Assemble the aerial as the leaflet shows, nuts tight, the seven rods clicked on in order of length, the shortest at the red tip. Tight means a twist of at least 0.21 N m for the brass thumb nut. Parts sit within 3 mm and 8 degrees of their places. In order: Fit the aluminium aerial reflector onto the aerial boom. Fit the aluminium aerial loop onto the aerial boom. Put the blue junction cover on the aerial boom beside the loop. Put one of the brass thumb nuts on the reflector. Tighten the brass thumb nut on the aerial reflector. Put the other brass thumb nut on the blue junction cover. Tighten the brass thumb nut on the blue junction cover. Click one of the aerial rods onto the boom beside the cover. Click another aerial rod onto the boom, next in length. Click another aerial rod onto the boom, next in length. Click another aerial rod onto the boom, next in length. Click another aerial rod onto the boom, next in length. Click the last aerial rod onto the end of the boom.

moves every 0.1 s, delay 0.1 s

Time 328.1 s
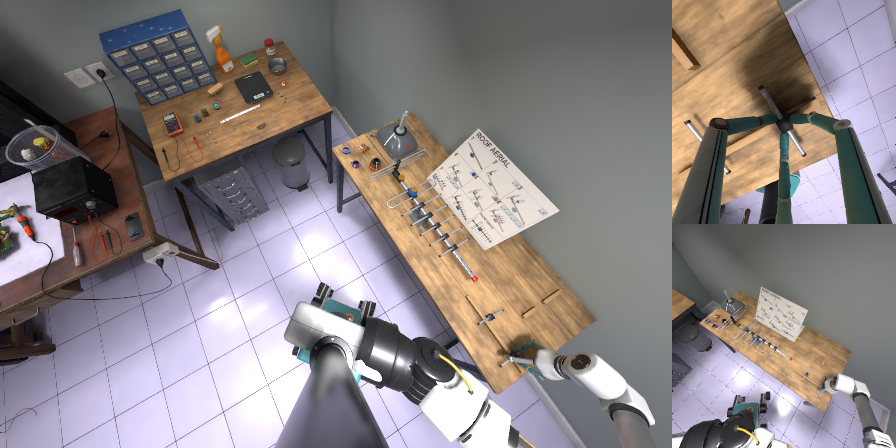C569 R661749215500600500448500415024t500481700i514508700m484510700e613624159

Rt500506499i494496498m507495498
Rt500516495i483490492m520489493
Rt500525491i473484486m530483487
Rt500525491i470483485m531482486
Ri471483485
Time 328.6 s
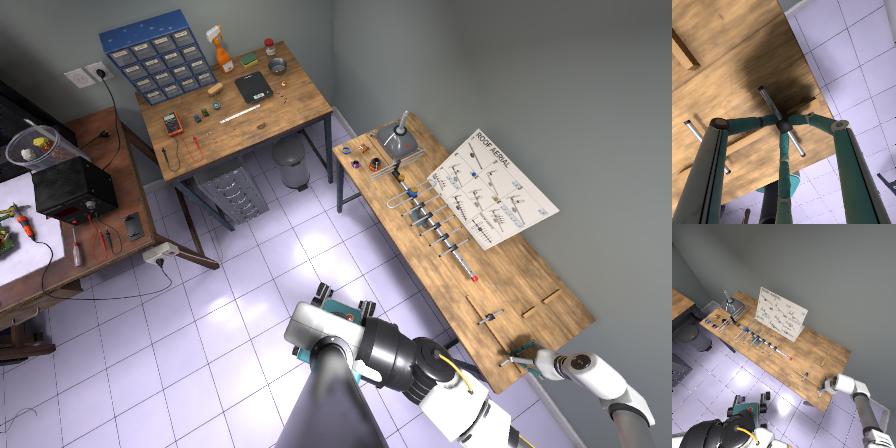C569 R661749215500600500448500415019t500483698i511507699m485510699e613624159

Rt500523491m530481485
hold
hold
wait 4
R498496500
R498482500
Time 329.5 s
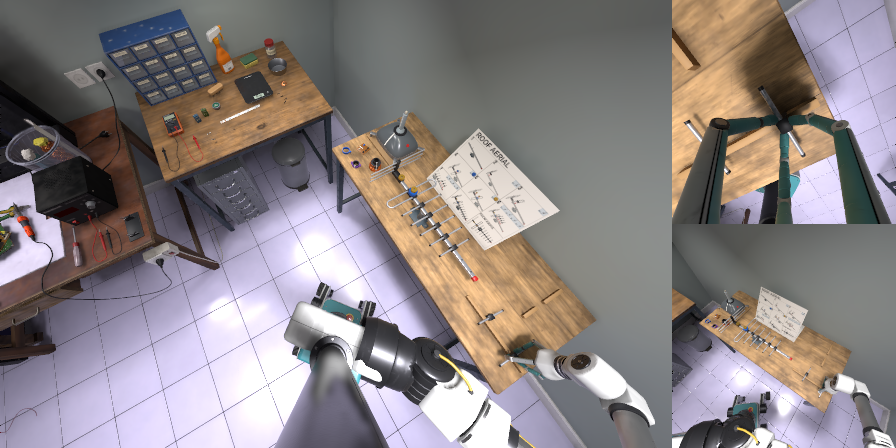C569 R661749215500600500448500415019t500484698i511507699m485510699e613624159

R498466502e491493493
R494458509e491491495
R490460520e496493499
R484472536e506498508
R479481549e516504515
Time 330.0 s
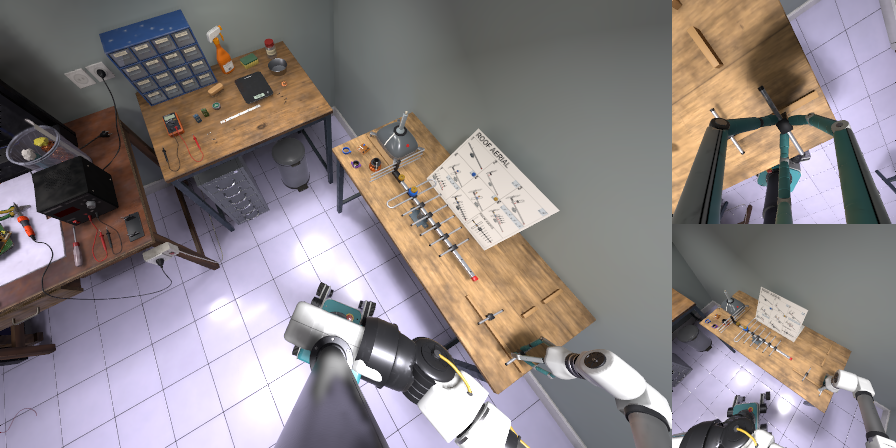C569 R660735219500600500448500415019t500484698i511507699m485510699e610620157

R474489559e524510522
R472491564e528515525
R471492566501500501500
R471492566
R471492566
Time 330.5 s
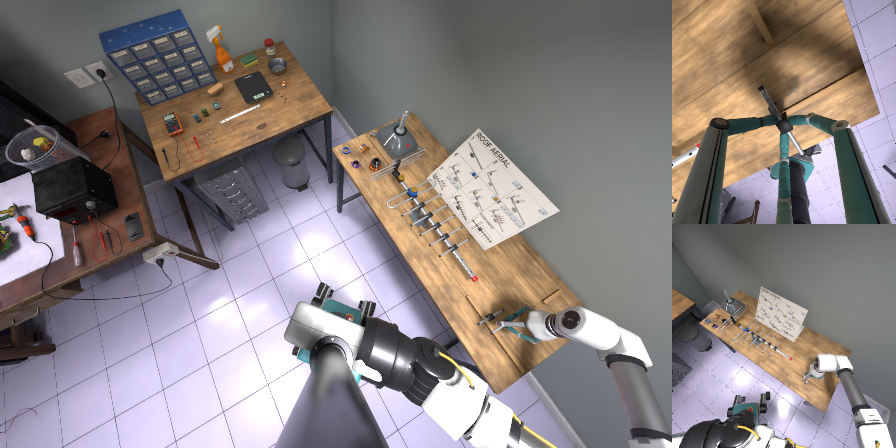C569 R648730245499600500448500415019t500484698i511507699m485510699e619623166

R471492565
R471492566501499500500
R471492566
R471492566
R471491565501500500500t500522492m531482485
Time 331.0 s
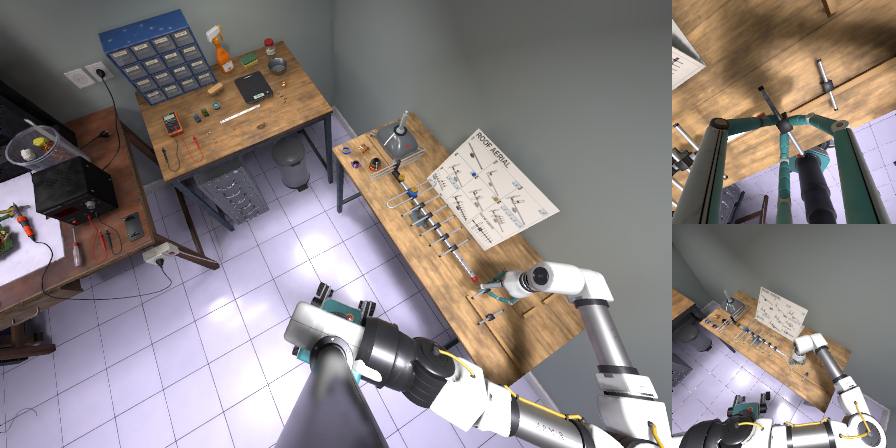C569 R636727275499600501449501414019t500484698i511507699m485510699e634641183

R473492560
R475493553501500500500e509542554
R481500539e504528541
R487507525
R493510512
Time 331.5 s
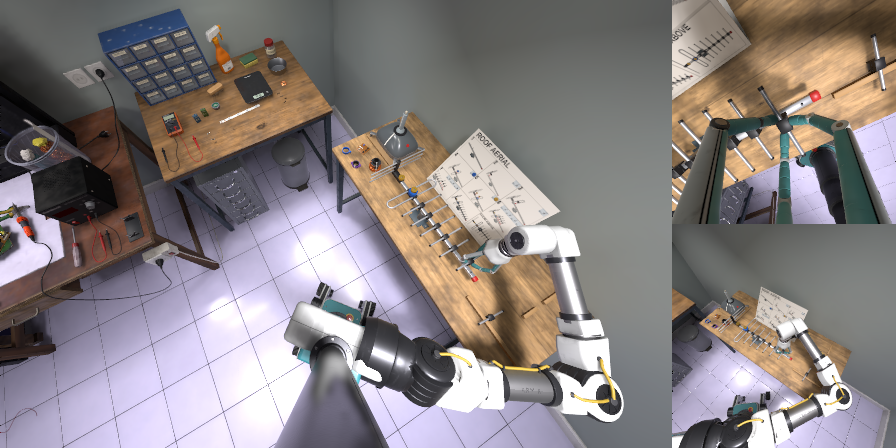C569 R626726298498600502449501414019t500484698i511507699m485510699e640664208

R497509504
R498505501
R499503499i471484486m531481485
hold
hold
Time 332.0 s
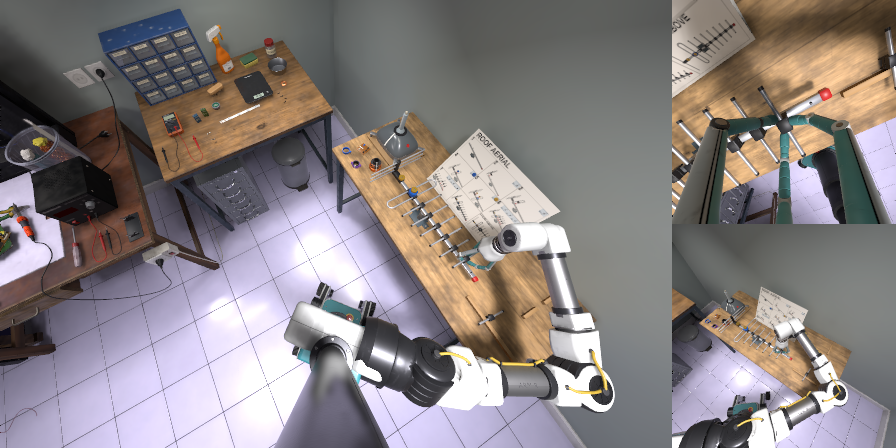C569 R625729300499600502449501414019t500484698i511507699m485510699e640667212

hold
hold
R498503501500501501500
R498508502499502501500
R498511502
R498510501
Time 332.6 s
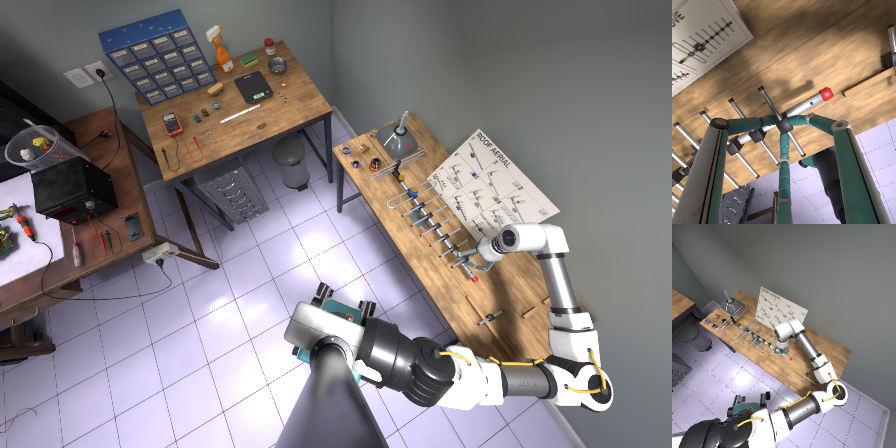C569 R625731301498600502447500415019t500484698i511507699m485510699e640668212

R498508500
R499507499
hold
hold
hold
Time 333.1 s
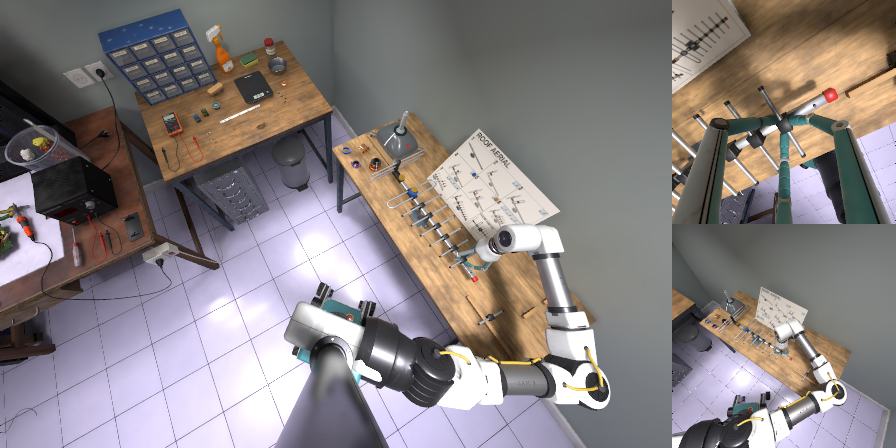C569 R625735301498600502447500415019t500484698i511507699m485510699e640669212

R499507499
R498511499
R499511499
R499509499
R499502500t500523491i472483486m530482486
R498496500
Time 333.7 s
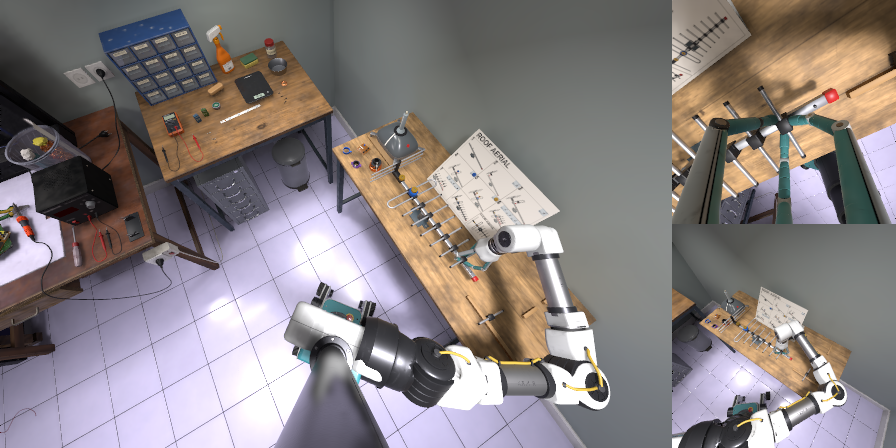C569 R626735302498600502447501415018t500484698i511507698m485509698e641669213

R498495500
hold
R498496499
hold
hold
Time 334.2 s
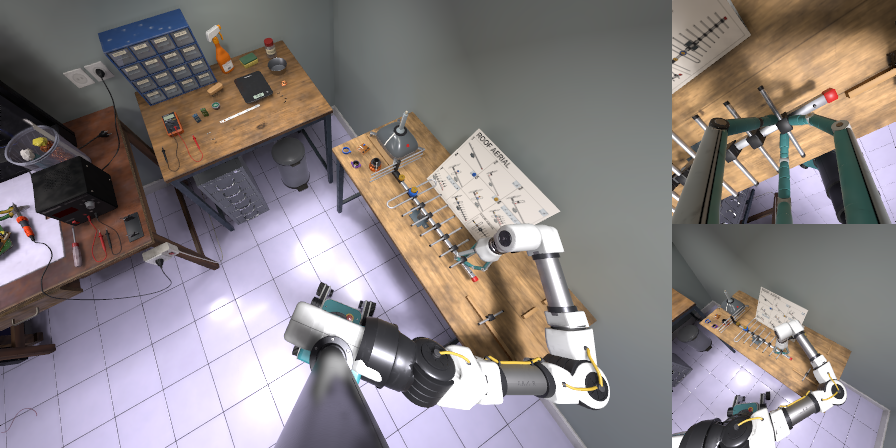C569 R625735301498600501447500415019t500484698i511507698m485509699e640669212

Rt500512496i485491494m516491494
Rt500501500i500500501m500500501
Rt500499500i501500500m499500500
Rt500499500i501501500m499501500
Rt500499499i501501499m499501499
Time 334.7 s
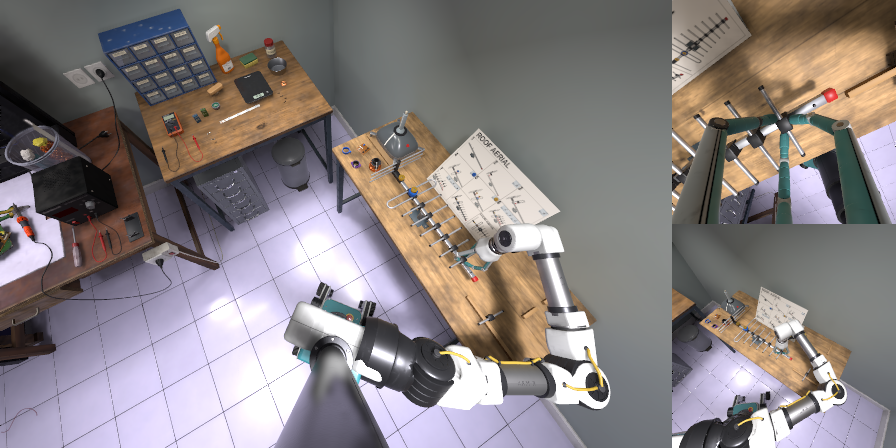C569 R625734301498600501447500415023t500481699i513508700m483510700e640669212

Rt500498499i501501499m498501499
Rt500497499i502501499m497502499
Rt500497500i502501500m498501500
Rt500498501i505503500
Ri505503501m499500501
R499492498
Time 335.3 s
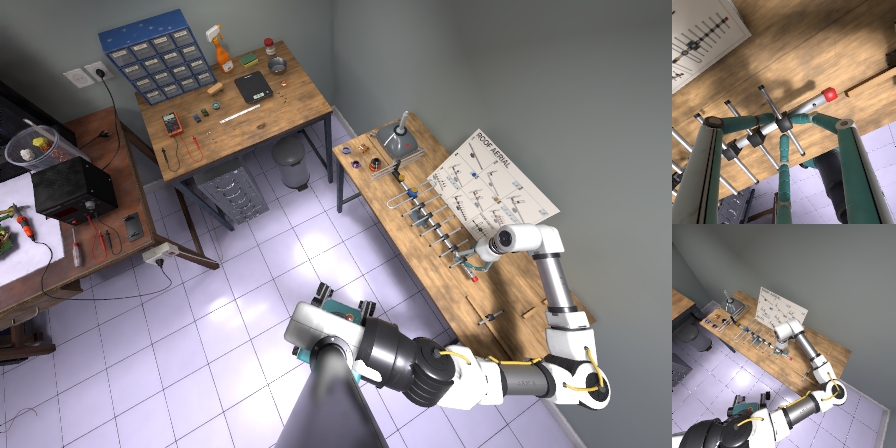C569 R625734301498600502447500415031t500477698i516510699m480512699e640669212

R500481497t500499501i502501501
R504476489
R509483478500501500500i501500500
R515494463
R521503449499502499500
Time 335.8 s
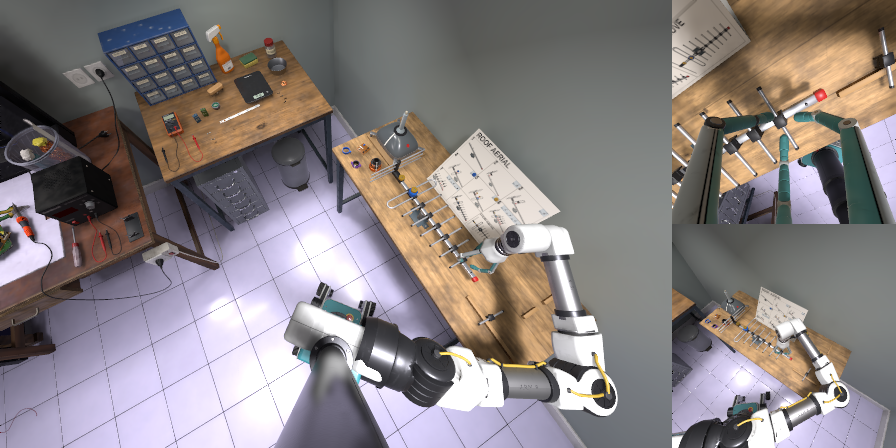C569 R627728297498600502447500415035t500476699i520512700m479512700e640665208

R525507440499502499500
R528508436499503499500
R528508435500503500500
R528508434500503499500e472442451
R527508437500503499500
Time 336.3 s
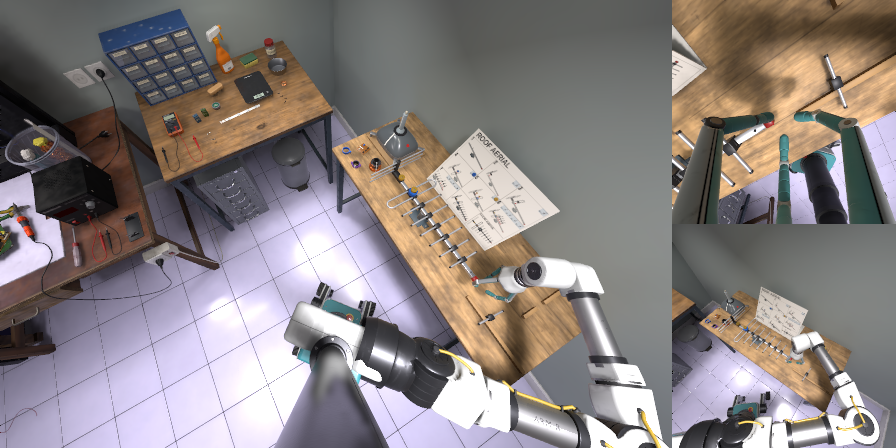C569 R638731272499600500444500417035t500476699i521512699m479512700e634642184

R524508443
R520511455499502500500
R513516469
R506518482
R502515492
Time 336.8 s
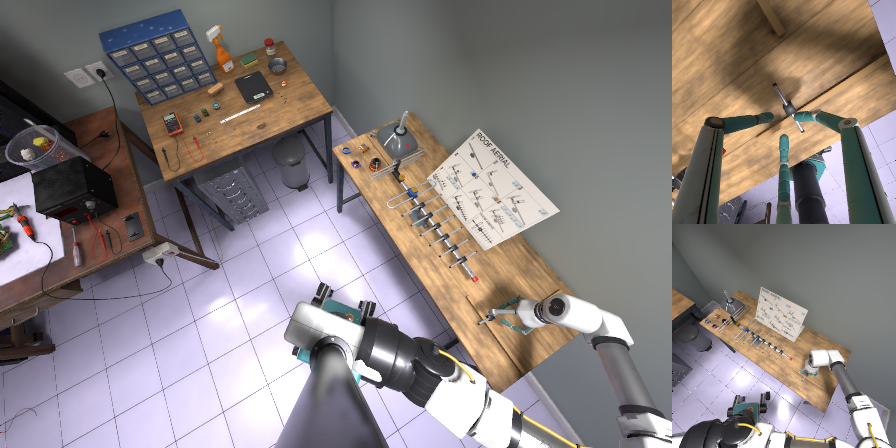C569 R649737250500600500441500419035t500476699i521512699m479512700e625627172

R500509497
R499504500
hold
hold
hold
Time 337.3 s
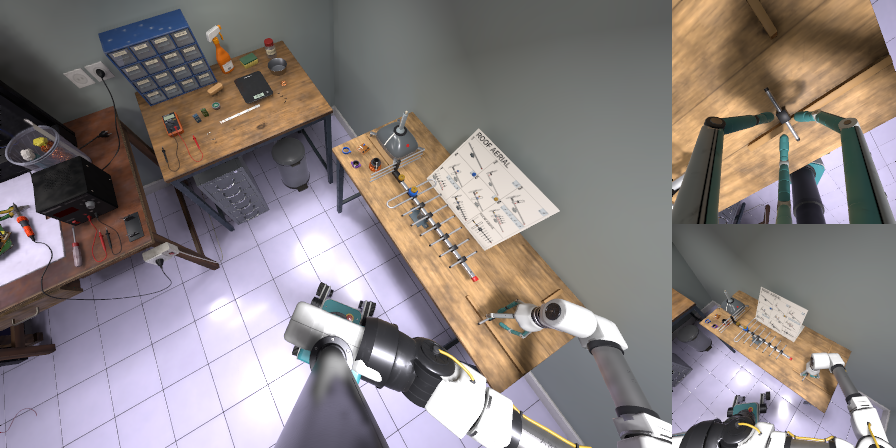C569 R649741248500600500441499419035t500476699i521512699m479512700e625627172

R498510500
R498520500
R498523500
R499518499
R499511499
R498506499
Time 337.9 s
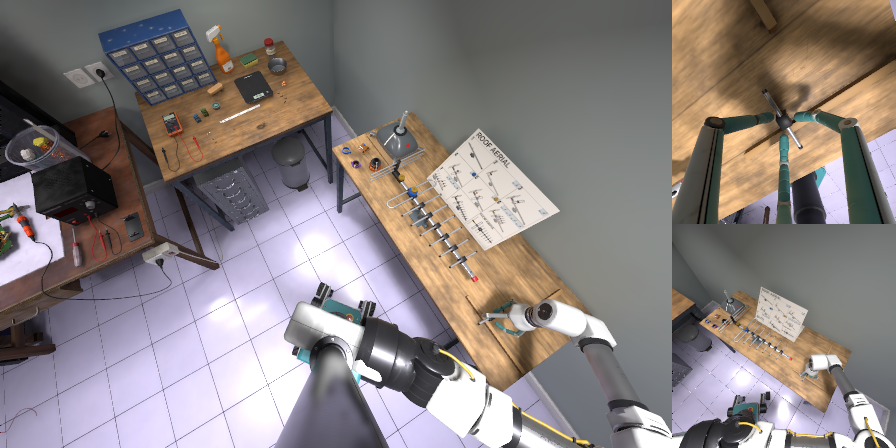C569 R649748248499600500441499419035t500476699i521512699m479512700e627630174

R498503500
hold
R499501500m499500500
hold
hold
Rt500505500i496497500m502498501
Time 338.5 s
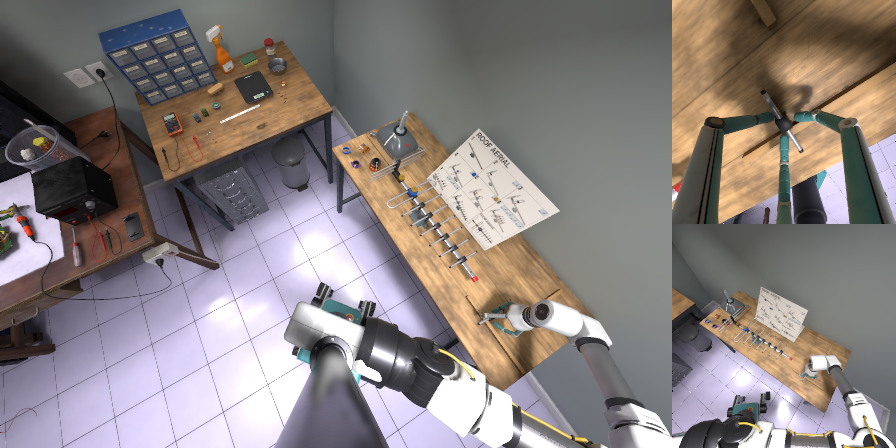C569 R649750248499600500441499419035t500476699i521512699m480512699e628630175

R498500499
R498500499500500499500t500505500i496498500m503498501
Rt500505500i496498500m503497500
Rt500505500i496498500m504497500
Rt500501500i496498500
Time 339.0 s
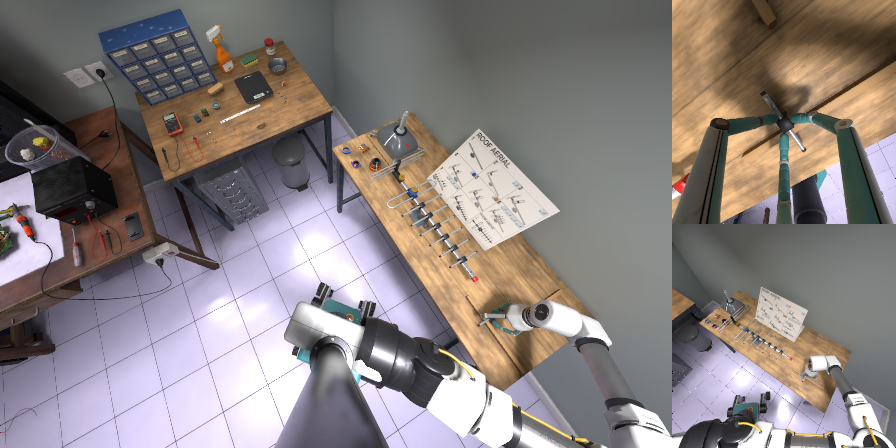C569 R649750248500600500441500419025t500482700i515509699m481511699e628630175

Rt500499500i499500500
Rt500506498i494496498m506496499
Rt500517495i482490493m517490494
R499498500t500525490i472484486m528484488
R499483500t500526490i470482485m530482486
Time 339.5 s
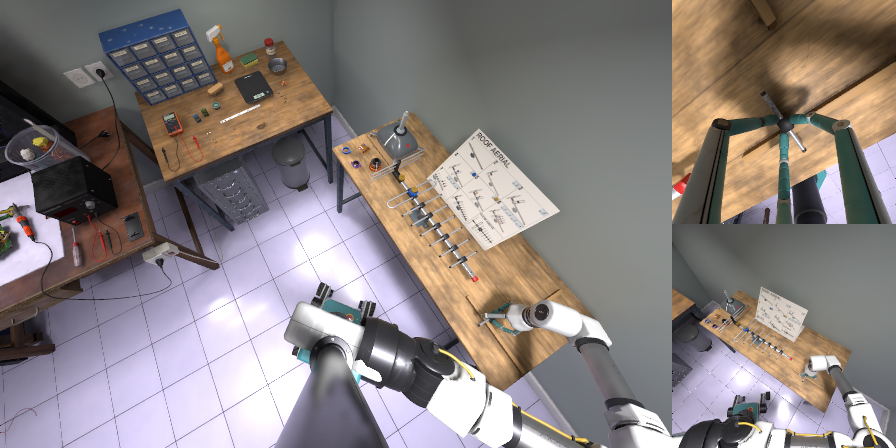C569 R649750248500600500441500419021t500485699i513508699m483510699e628630175

R498467502t500524490
R494455510501499500500t500523491
R489456521m530482486
R483464537501498500500e509514509
R477473550501497501500t500517494i473475485m521502494
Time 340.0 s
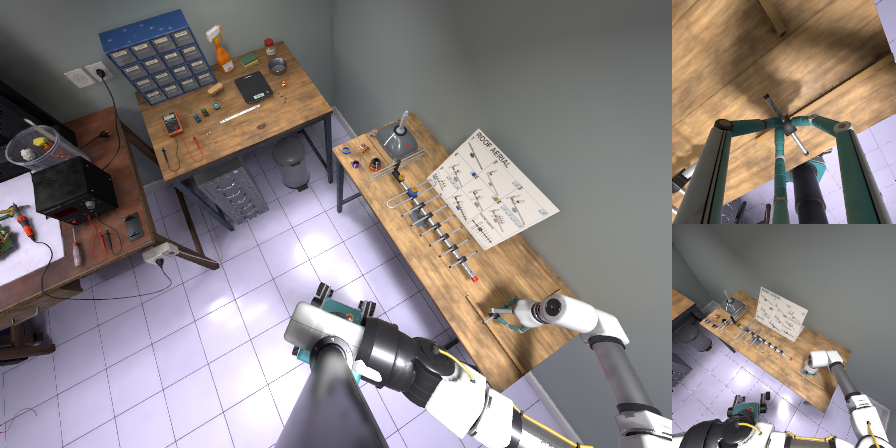C569 R647736253500600501442501419011t500492696i510514699m491495694e625627173

R473478560501496501500t500508498i484469488m508518502
R472481563501496501500i494467491m509521502
R473482561501497500500t500508497i495468492m510520501
R475484555501497500500i493468491m511519500
R480492543t500506498i480472487m514515498
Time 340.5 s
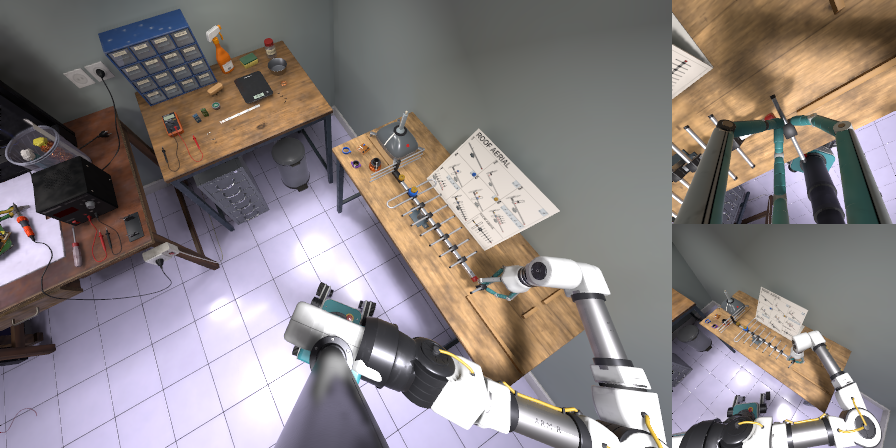C569 R636727278499600502446501416007t500495696i517504699m492501696e635644186

R486501529501498500500t500508498i479500494m510487495
R492507515t500510497i477501493m509482494
R496508505t500493505i498513505m488496506
R498505501500500500500t500494505i497511504m488497507
Rt500496504i496510503m490496506
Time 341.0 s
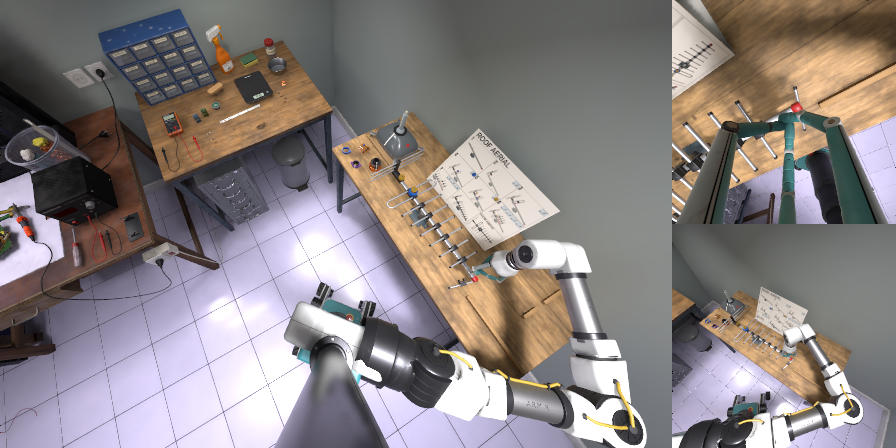C569 R632728288499600503448502414001t500499697i509493698m504507695e639657198

Rt500501502i493505501m496495503
Rt500503499i493499498m501496499
Rt500505498i491497497m505495498
Rt500506497i491496496m506495497
Rt500506498
Rm505495498
Ri491497497
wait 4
Rt500505498
Ri492497497
R497499498500496499500t500504498i492498497m504495498
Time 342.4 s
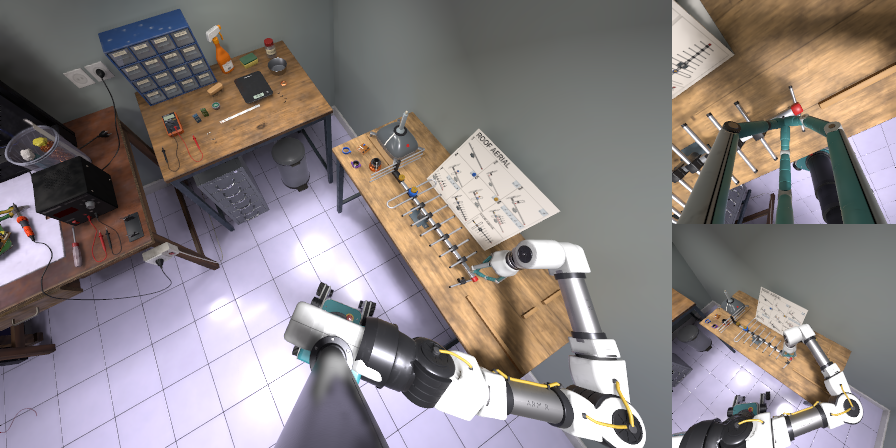C569 R632729288499600503448502415000t500495699i506502700m497504700e639657198

R492501493499484498500t500497499i499501498m498499499
R486503486498470497500t500487500i508507499m489504500
R480505480498457496500t500483500i513510499m485507500
R478508478498451495500i512508501
R479514479499454495500t500495500i506503500
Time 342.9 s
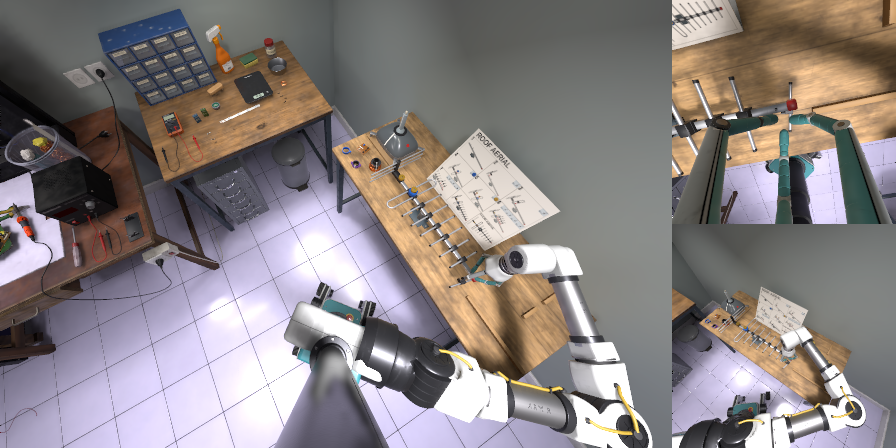C569 R627730283502600501484501401025t500480699i516510699m485509699e638655196

R483520483499462496500m498501500
R489524489500475498500
R493524494500486499500
R496518497
R497511499
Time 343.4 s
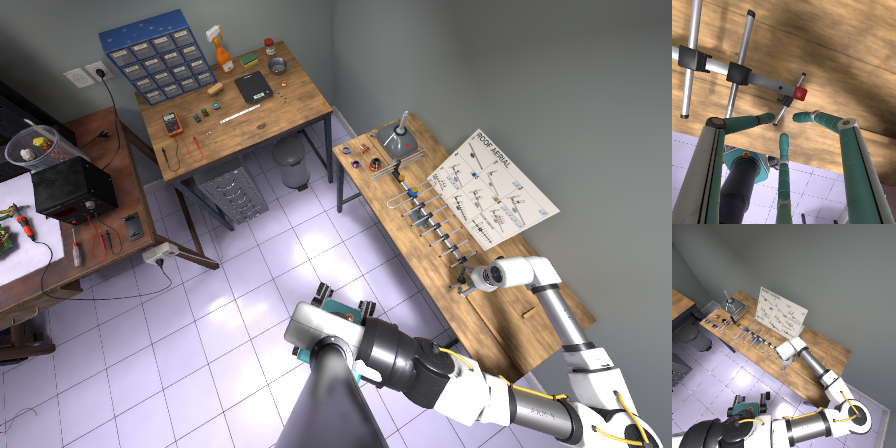C569 R623740278506600502529500404031t500478699i519511699m481511699e637651191

R499504500
R499501500
hold
hold
R494510498499500503500
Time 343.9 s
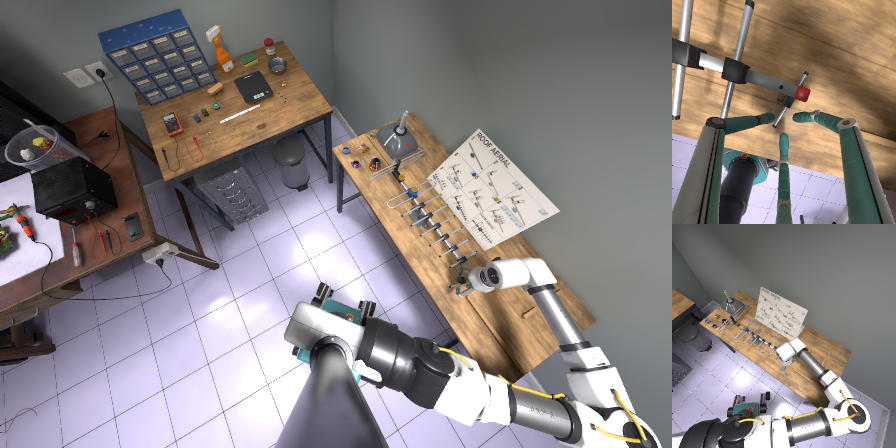C569 R623742278506600502530500405031t500478699i519511699m481511699e638652192

R491521497498501506500
R491527497498501506500
R495524499
R497517499
R498510499
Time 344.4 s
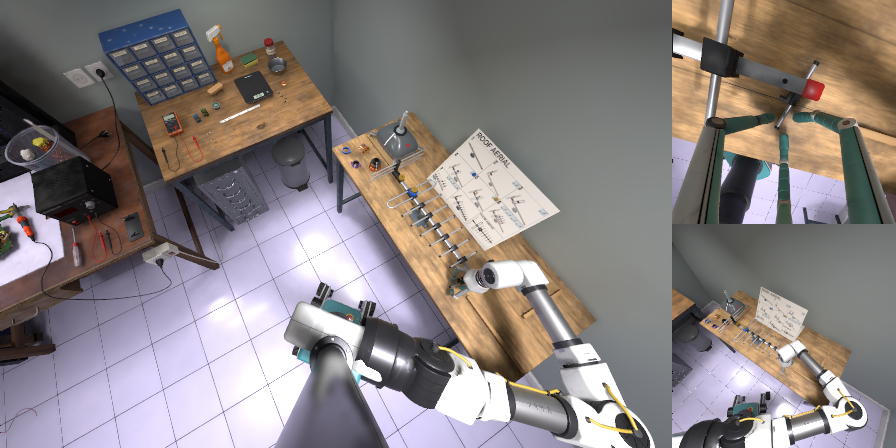C569 R620751277500600500529500404031t500478699i519511699m481511699e638655193

R498505500
R499502500
hold
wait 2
Rt500504500i497498500m504497500
hold
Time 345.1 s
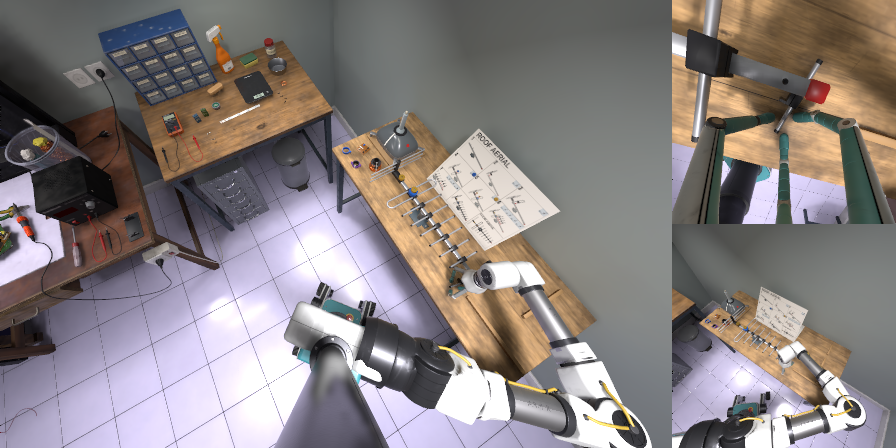C569 R620754277500600500529500404031t500478699i519511699m481511699e638656194

Rt500504500i497498500m504498500
Rt500504500i497498500m504498500
Rt500504500i497498500m504498500
Rt500504500i497498500m504498500
Rt500504500i497498500m504498500
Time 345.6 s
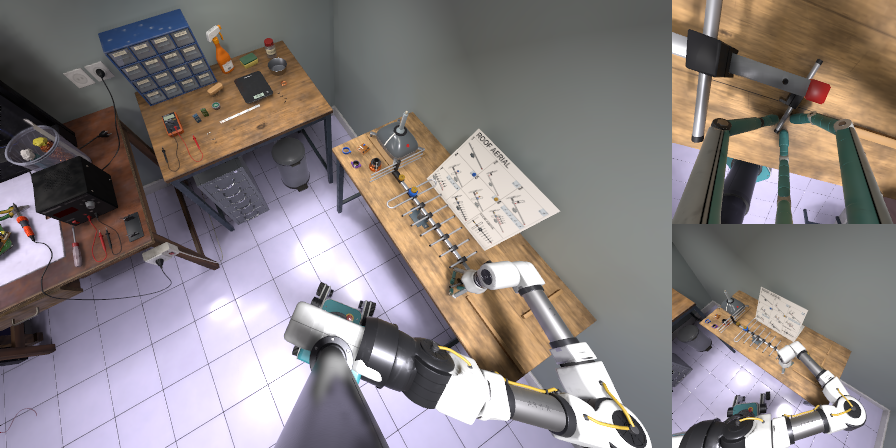C569 R620754277500600500529500404018t500485699i514508699m487507699e638656194

Rt500504500i497498500m504498500
Rt500500501i497498500m504497500
Rt500499500i496498500m505497500
Rm505496499
Ri496498500m500499499
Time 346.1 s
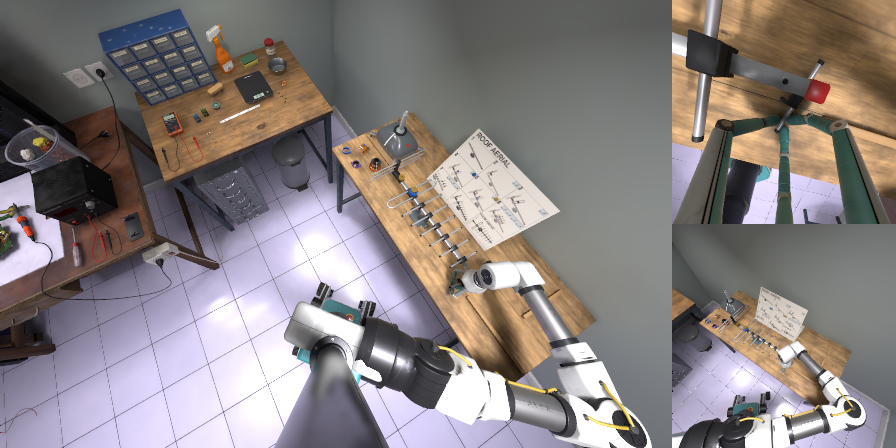C569 R620754277500600500529500404010t500486700i510506699m493505700e638656194

Ri496498500
Ri496497500
Ri496497500m499500500
Rt500503499i498498499m502499499
Rt500507497i493495496m507496497
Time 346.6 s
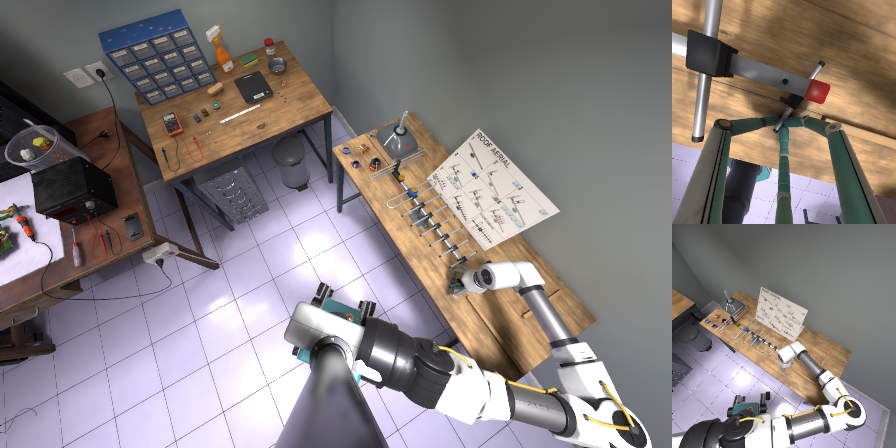C569 R620754277500600500529500404007t500485700i505504700m493504699e638656194

Rt500511496i489492494m512493495
R493499498t500511496i487491494m513492495
R484499495i488492494
R475498492
R471498491
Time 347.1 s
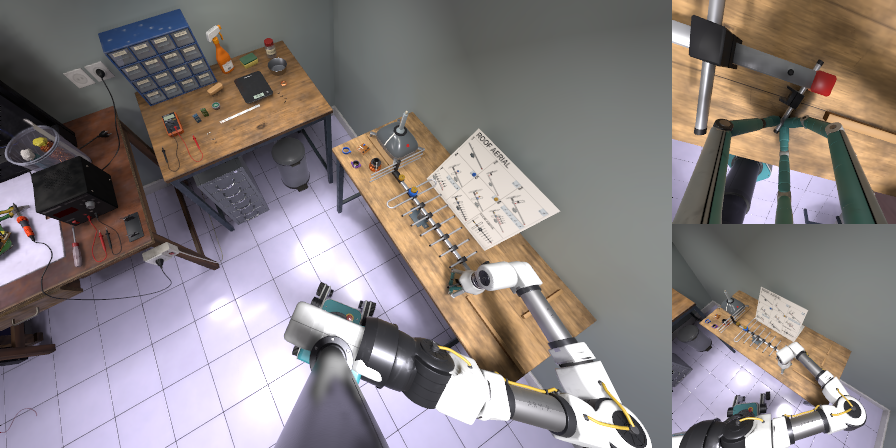C569 R617754276500600500529500404003t500487699i504503699m495503698e638656193

R470498491
R471499492
R477499493
R486499496
hold
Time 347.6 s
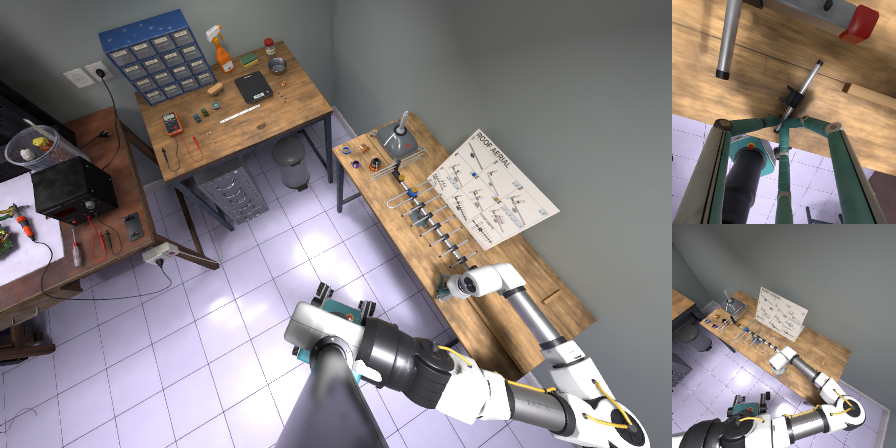C569 R606754272501600500529500404003t500487699i504503699m495503698e638657194

hold
hold
Rt500505499i494496498m506496498
Rt500501500i500500501m500500501
Rt500499500i501500500m499500500
Rt500499499i501501499m499501499
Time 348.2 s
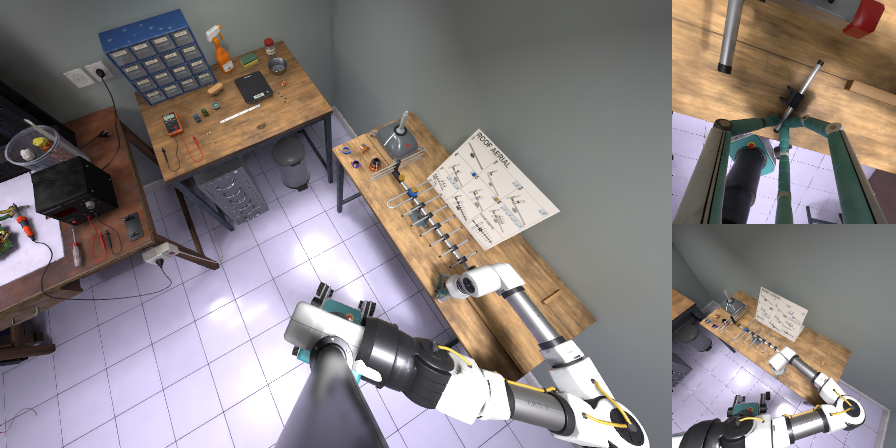C569 R605754272500600500529500404005t500486699i505504700m494504699e638657194

Rt500498499i502501499m498501499
Rt500498500i502501500m498501500
Rt500491501i512506501m490505501
Rt500490501i513506501m488506501
Rt500494500i511505500
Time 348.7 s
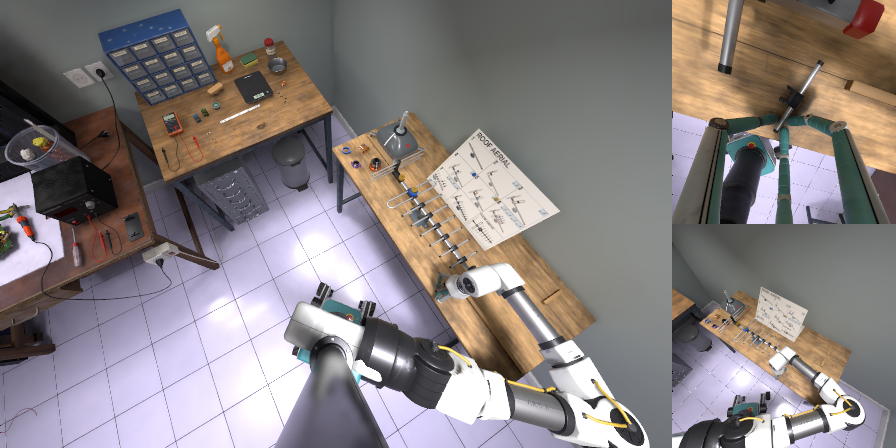C569 R605754272500600500529500404021t500479699i513508700m488508699e638657194

Rt500500501m495503500
Rt500502500m498501500
Rt500501500
R499492500500501500500
R499480500500503501500
R503472501501511503500
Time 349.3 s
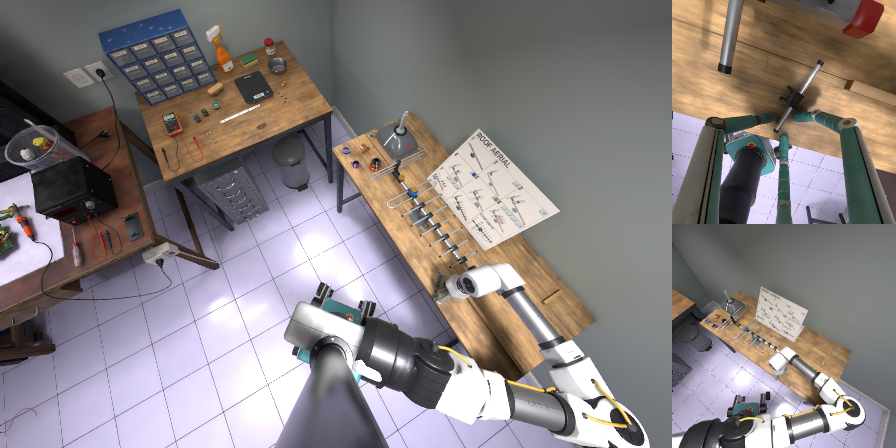C569 R605753272500600500529500404033t500477699i520512699m480512699e638657194

R507472501502524505500
R512476502504537508500
R516479504506548509500
R517481504508552509500e486460472
R516483503509553508500
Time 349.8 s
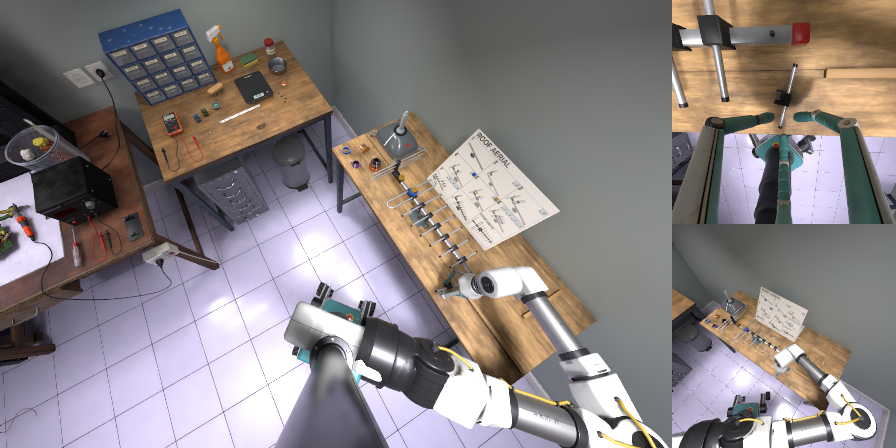C569 R609743274493600506489505401033t500477699i520512699m480511699e636645187

R513490502509545506500
R508501501507534504500
R504509501505520502500
R501511501503510501500
R500508500
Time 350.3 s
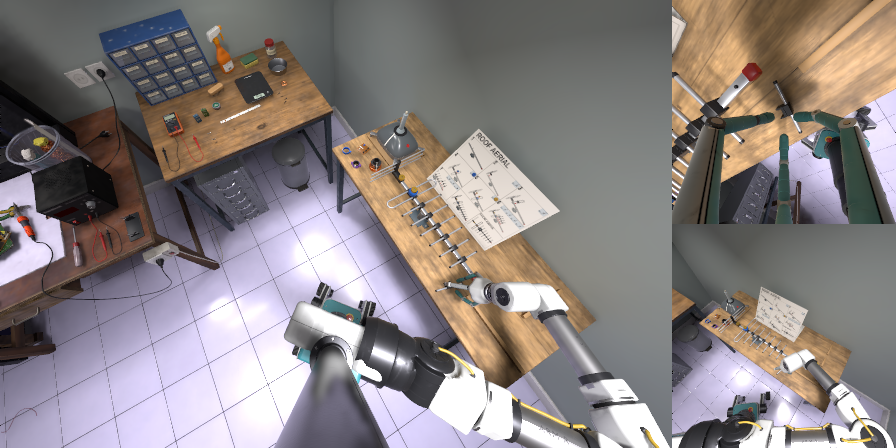C569 R615741276493597522432512428034t500477699i520512699m480511699e631634180

R499505500
hold
hold
hold
R498510500
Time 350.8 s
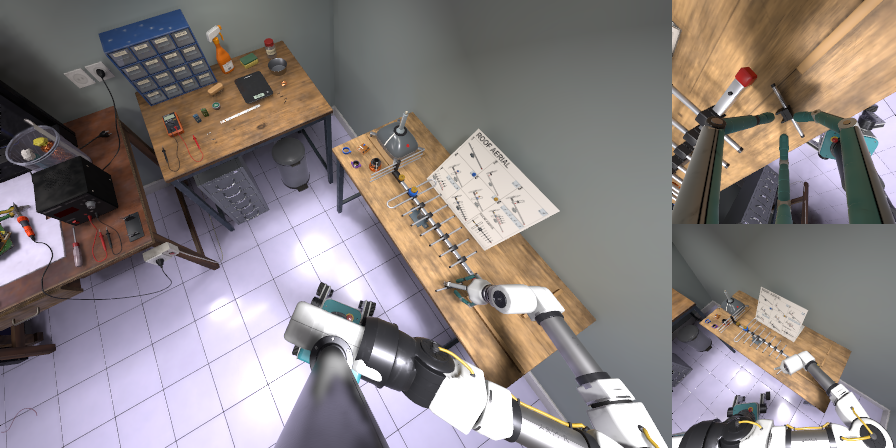C569 R615743277493597524430512430034t500477699i520512699m480511699e631635180

R498521501499501500500
R499526501
R499521501
R499513500
R498507500
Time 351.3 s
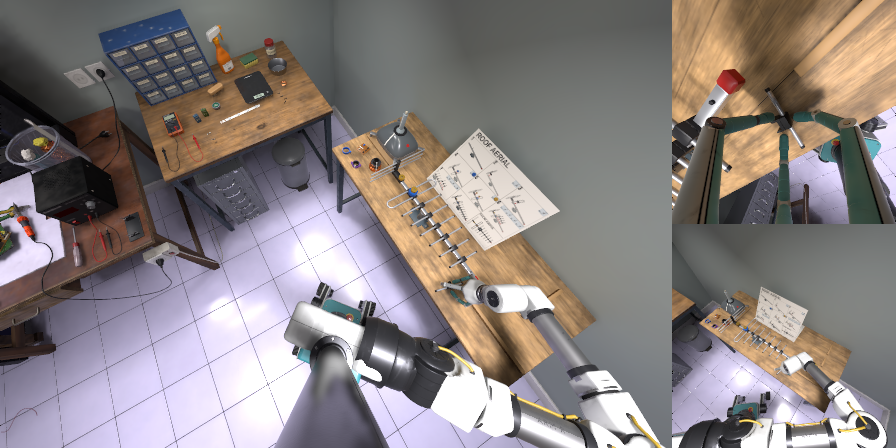C569 R615752277493597523429511430034t500477699i520512699m480511699e633639183

R498503500
R498502500
hold
hold
hold
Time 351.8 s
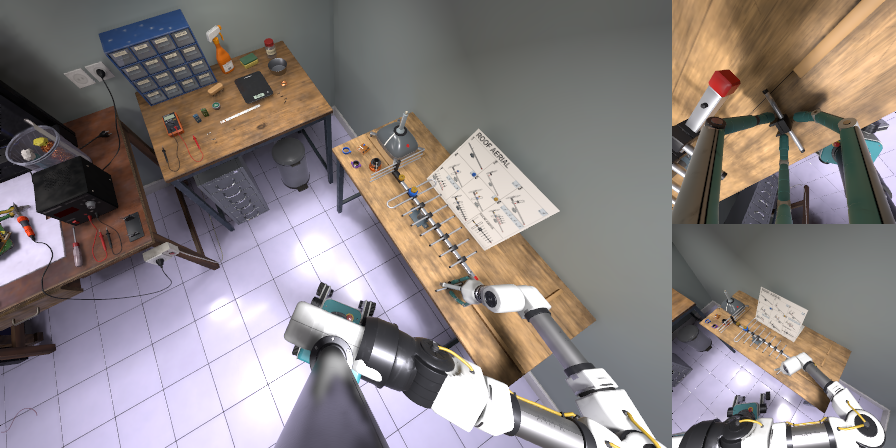C569 R615754277493597523429512431033t500477699i520512699m480511699e634641184

Rt500503500i498499500m502499500
Rt500505500i496498500m504498500
hold
Rt500505500i496498500m504498500
Rt500499500i496498500m500499500
Rt500499500i496498500
Ri496498500
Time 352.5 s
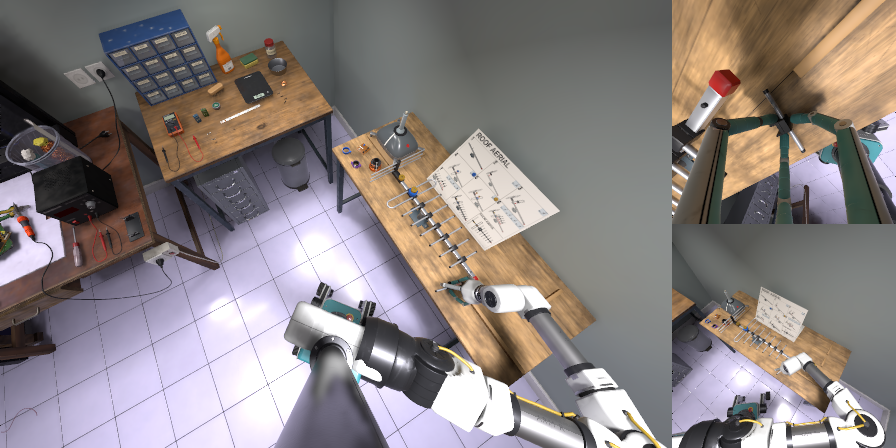C569 R615754277493597523429512431024t500481700i515509699m483511700e634641184

Ri496497500
Ri496497500
Rt500501500i499499500m502499500
Rt500509497i492495496m511494496
Rt500515495i484491493m519489493
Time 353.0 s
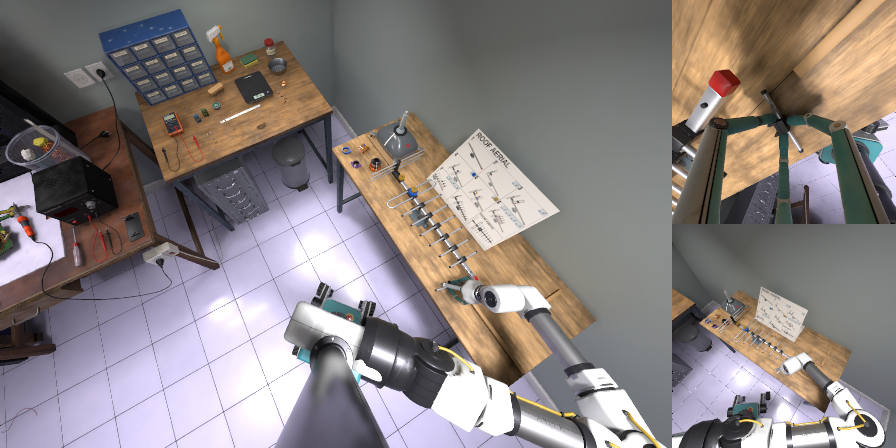C569 R615754277493597523429512431022t500480700i510506700m482510700e634641184

R499496499t500518494i480488491m522487491
R499485499500502499500i481489491m521486491
R501473498498504499500i481489491m521486491
R506469495493512500500t500517494m522485490
R512473492487520501500i480488490
